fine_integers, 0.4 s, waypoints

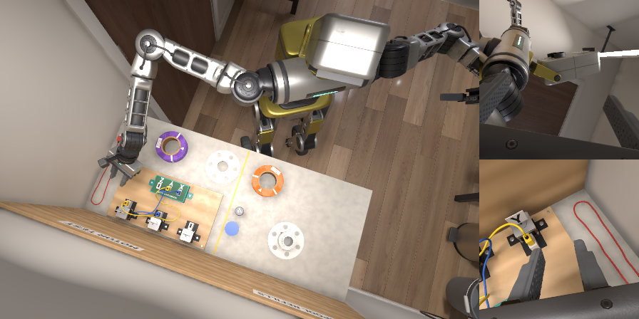R 181 -718 142, 38 -57 -73, -77 -63 9, 36. L 213 363 413, -11 -97 23, 32 19 93, 110. Base. Camera 423 -321 1187, -20 4 -98, 21 98 -1
18117,-71830,14202,23741,-10767,8821,3566,21297,36298,41345,13389,1328,-3522,11000,0,0,0

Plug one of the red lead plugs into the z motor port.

11682,-73761,11146,27256,-7157,5070,3566,21328,36294,41340,13390,1334,-3523,11000,-9,-3,-1
